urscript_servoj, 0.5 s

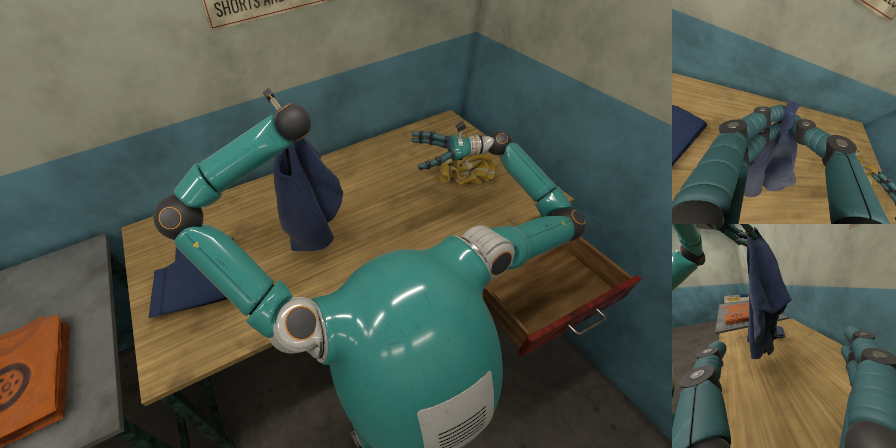R joints 5 73 34 109 149 -58 30, 430 -323 1148, 44 90 -5, 90 -44 0, 126, tips 0 -75 146, 12 74 147, -12 74 147. L joints 136 59 -60 108 -106 92 0, 509 52 1340, 85 -15 -50, 1 -95 30, 0, tips 0 10 146, 12 -4 147, -12 -5 147. Torso joints 440. Base. Camera -338 269 1871, 63 -24 -73, -43 -90 -8
servoj([0.0831, 1.2660, 0.5922, 1.8971, 2.6092, -1.0155, 0.5221]) # right
rq_move(0) # right
set_thumb([0.000, -0.075, 0.146]) # right
set_index([0.012, 0.074, 0.147]) # right
set_middle([-0.012, 0.074, 0.147]) # right
servoj([2.3801, 1.0360, -1.0408, 1.8818, -1.8475, 1.6095, -0.0024]) # left
rq_move(255) # left
set_thumb([0.000, 0.010, 0.146]) # left
set_index([0.012, -0.004, 0.147]) # left
set_middle([-0.012, -0.005, 0.147]) # left
set_torso([0.440])
set_base([0.000, 0.000, 0.0000])

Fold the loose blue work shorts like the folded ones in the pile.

servoj([2.3782, 0.9688, -1.0500, 1.8909, -1.8664, 1.6012, 0.0364]) # left
set_thumb([0.000, -0.015, 0.132]) # left
set_index([0.012, 0.015, 0.137]) # left
set_middle([-0.012, 0.013, 0.137]) # left
set_base([0.000, 0.000, 0.0001])
